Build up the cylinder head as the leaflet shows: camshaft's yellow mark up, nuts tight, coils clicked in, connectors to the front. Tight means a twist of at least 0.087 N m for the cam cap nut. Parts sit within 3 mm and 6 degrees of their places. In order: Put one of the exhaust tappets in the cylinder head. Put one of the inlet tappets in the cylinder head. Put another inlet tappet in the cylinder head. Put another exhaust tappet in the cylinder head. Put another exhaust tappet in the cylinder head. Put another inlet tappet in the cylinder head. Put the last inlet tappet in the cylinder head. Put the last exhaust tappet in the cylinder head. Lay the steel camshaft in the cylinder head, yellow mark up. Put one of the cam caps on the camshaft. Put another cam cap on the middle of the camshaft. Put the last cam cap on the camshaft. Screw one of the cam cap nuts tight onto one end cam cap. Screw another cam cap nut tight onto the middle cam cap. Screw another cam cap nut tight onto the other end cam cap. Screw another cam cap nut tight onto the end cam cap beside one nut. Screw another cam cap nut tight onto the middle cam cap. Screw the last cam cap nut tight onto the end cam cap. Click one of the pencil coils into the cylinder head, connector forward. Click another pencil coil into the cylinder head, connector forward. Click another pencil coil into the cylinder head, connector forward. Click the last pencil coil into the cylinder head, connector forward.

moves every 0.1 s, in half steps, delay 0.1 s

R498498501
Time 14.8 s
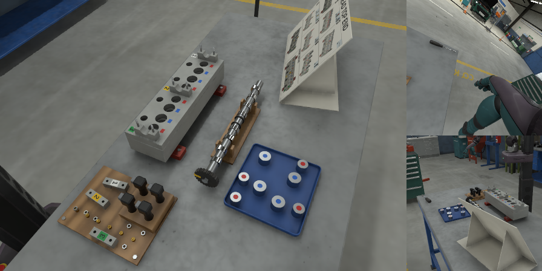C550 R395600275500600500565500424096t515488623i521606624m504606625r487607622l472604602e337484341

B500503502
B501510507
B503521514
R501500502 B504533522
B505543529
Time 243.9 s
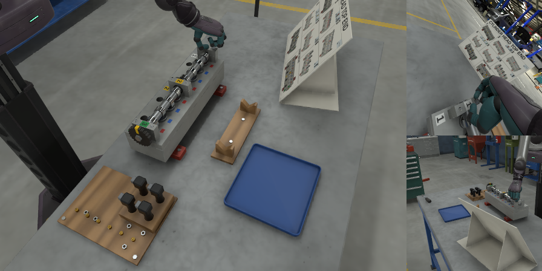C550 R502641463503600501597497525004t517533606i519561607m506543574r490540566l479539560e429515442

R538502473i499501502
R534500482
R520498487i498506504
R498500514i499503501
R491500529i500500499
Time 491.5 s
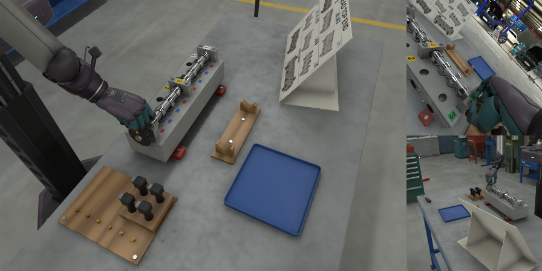C550 R453641381505600500599495488005t517532607i518560608m507544574r490540566l479539559e395509367

R501498529i500501500
R504498532t502502499
R506498533
R490498524t503503498
R465500514
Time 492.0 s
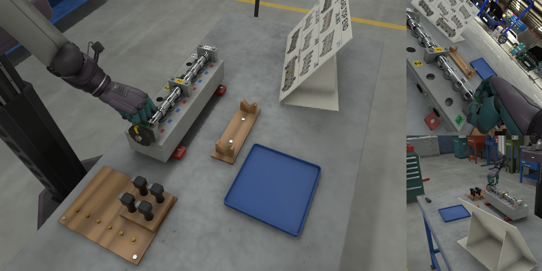C550 R453641387505600500599495488004t518533606i518561608m507544574r490540566l479539559e399508370

R462498496t500501500
R477498484t499499501
R492498475
R498500475
R493500471
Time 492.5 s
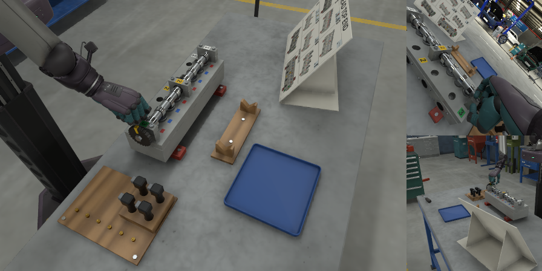C550 R449641385505600500599495489005t518533607i519561607m507544574r490540566l479539559e395508368

R492500469
R510500468
R528500470
R528500495i499497499
R517498515i500499500
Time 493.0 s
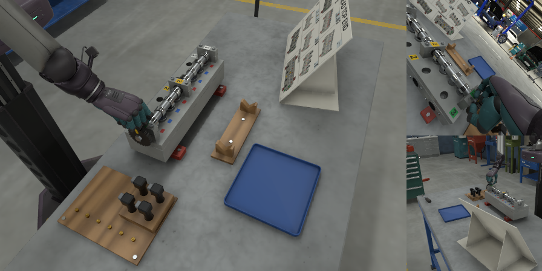C550 R452641380505600500599495488005t518532607i518562608m507544574r490540566l479539559e395509367

R502500523
R499500529
R504500532t504502499
R508498531
R499496512t505503499
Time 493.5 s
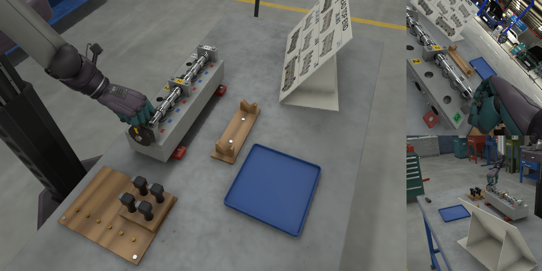C550 R453641385505600500599495488006t517531607i518561608m507544574r490540566l479539559e398508369

R484496492t502503499
R476496481t500501500
Rt499499500
Rt498499500
Rt499499500
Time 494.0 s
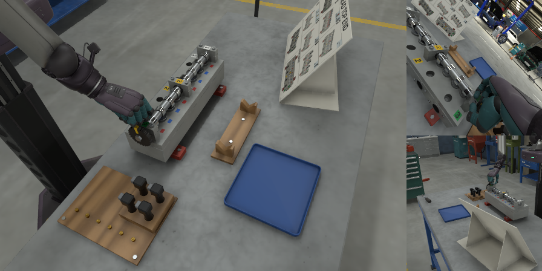C550 R451641384505600500599495488004t518533606i518561608m507544574r490540566l479539559e396508368

hold
hold
R507500487
R516502477
R513502483
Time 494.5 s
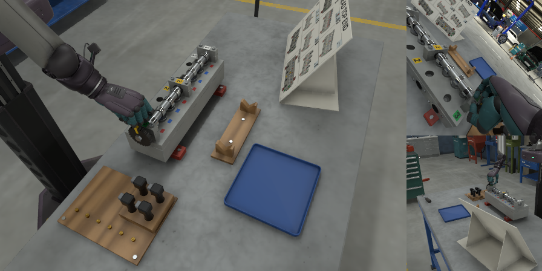C550 R452641382505600500599495488006t518531607i518561608m507544574r490540566l479539559e396508368

R506500500
R502500515
R502500525t500502498
R507498531t501502498
R508498533
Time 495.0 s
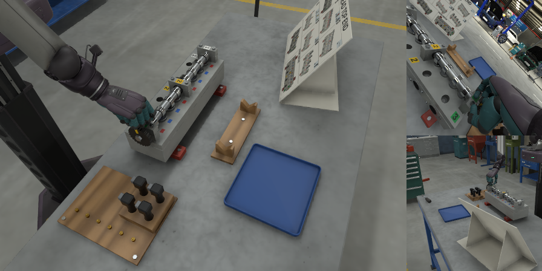C550 R452642384505600500599495488006t515531607i518561608m507544574r490540566l479539559e397508369

R491498527t503503498
R467498514e489498495
R462498496t501501500e477500484
R478498482t500499501
R494498476
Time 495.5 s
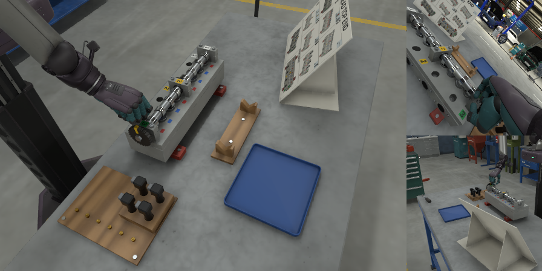C550 R449641386505600499599495488004t518533606i518561608m507544574r490540566l479539559e396508368

R498500475
R493500471
R492500469
R507500473
R528500489i500497499
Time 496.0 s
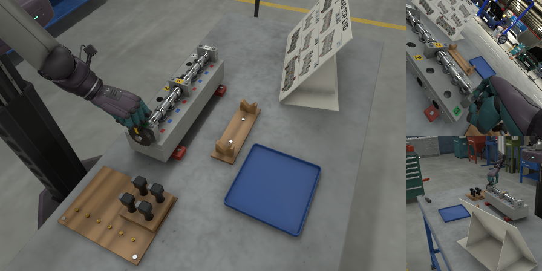C550 R449641381505600500599495488005t518533606i518562608m507544574r490540566l479539559e393508366

R530500504
R517500515
R501500521
R499498527i500501500
R507498531t503502499
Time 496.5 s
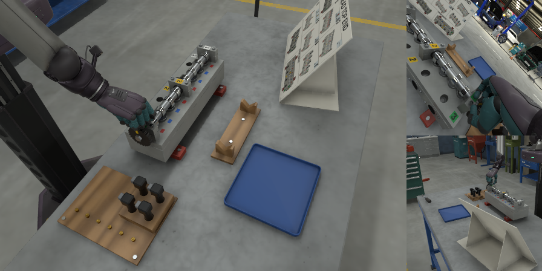C550 R452641382505600500599495488006t515531607i518561608m507544574r490540566l479539559e396509368

R508498531t504503499
R490498522
R466500512t501503499
R462498496t499500500
R477498484
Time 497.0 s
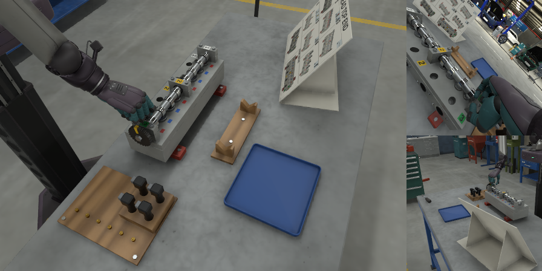C550 R450641387505600500599495488004t519534606i518562608m507544574r490540566l479539559e397508369

R494498476
R498500475
R493500471
R492500469i499499500
R508500477
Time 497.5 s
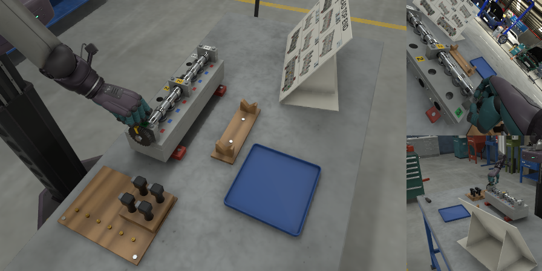C550 R449641382505600499599495489006t518533606i518563608m507544574r490540566l479539559e394508366

R531500492i500497499
R532498504
R517498515
R501498521
R499500527
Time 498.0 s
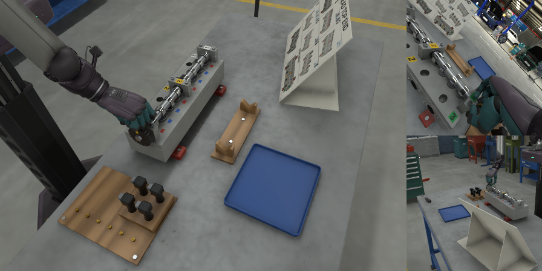C550 R453641382505600500599495488006t515531607i518561608m507544574r490540566l479539559e396508368

R507498531t503503499
R508498531
R490498524t504504498
R466500512
R462498496t500500499
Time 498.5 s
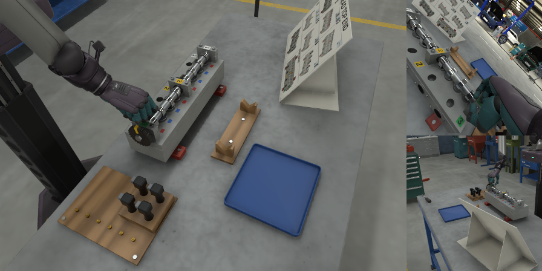C550 R451641387505600500599495488003t519534606i518561608m507544574r490540566l479539559e399508370

R478498482t499499500
R494498476t499499501
R499500473
R493500469i500501501
R490500466
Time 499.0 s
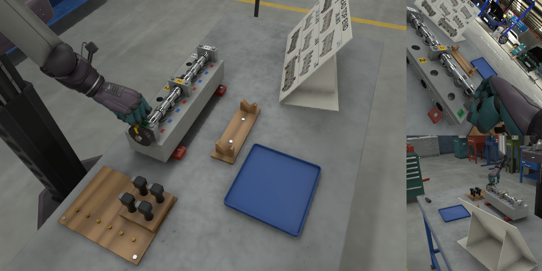C550 R449641385505600500599495490004t518533606i519560607m507544574r490540566l479539559e395508368

R509500467
R529500468i499501502
R530500473
R517498484i498504503
R504500516i499501500
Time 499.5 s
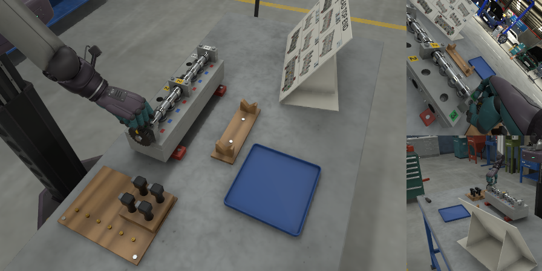C550 R453641381505600500599495488005t517532607i518561609m507544574r490540566l479539559e396508367

R501500529i500500499
R506500533
R506500533t504501499
R496498522t508501499
R484498506t509502499e486500490
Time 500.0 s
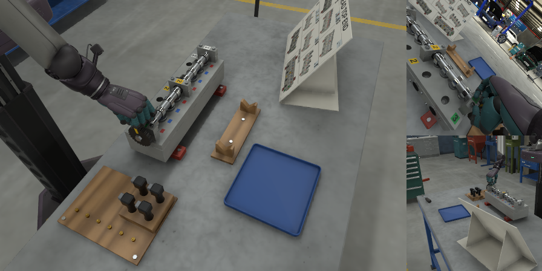C550 R453641383505600499599495488006t509532607i518561608m507544574r490540566l479539559e398508370

R483498504t511502498e483500487
Rt511502498
Rt504501499
Rt499499501
Rt496499501
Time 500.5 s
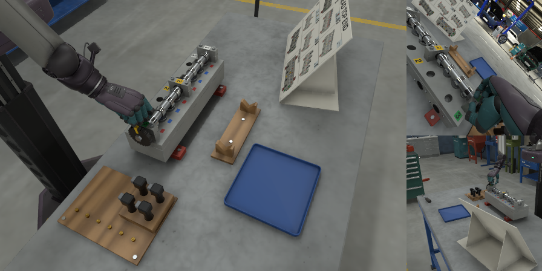C550 R451641384505600500599495489004t521534605i518561608m507544574r490540566l479539559e396508368

hold
hold
R498498499499484502500
R498496499499470502500
R497500497499460502500
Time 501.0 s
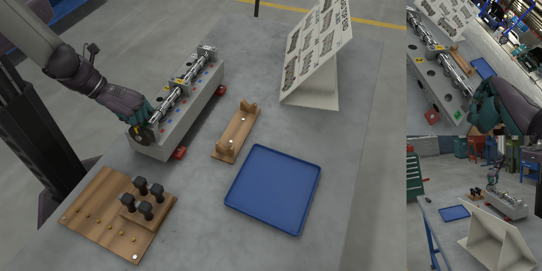C550 R451641384504600500600496496005t518533606i518561608m507544574r490540566l479539559e394508366

R495502495499464502500t500505500i500495500
R497504495499474502500
Ri501495500
Rt500498500i500499500
Rt501505496i502493496m500500499r500500499l500500499
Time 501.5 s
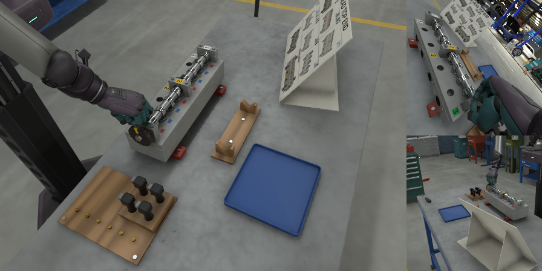C550 R451641383503600500599497513000t518536606i519558608m507544574r490540566l479539559e387511360

Rt502514491i503485490m500500497r500500497l500500497
R498500501502506501500t502520487i504481486
R497500503502528501500t502520487m500500497r500500497
R497500503500552500500t503521487i504479486m500500497r500500497l501501498
R495500503500570500500m500500497l501501498
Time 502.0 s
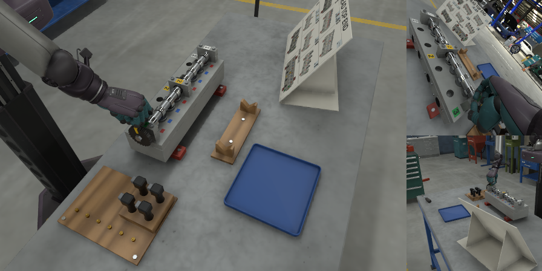C550 R451641383503600501600497495000t517537606i519557608m507544569r490540561l479540556e392509365

R496500501498578499500m500500497r500500497l501501498
R494500500498582499500i504479485m500500497l500500498e580484589
R494500500498578501500t505521486m500500497r500501497l500500498
R494500500498556501500
R494500500499530502500t504516490i503484489m500500498l500500499
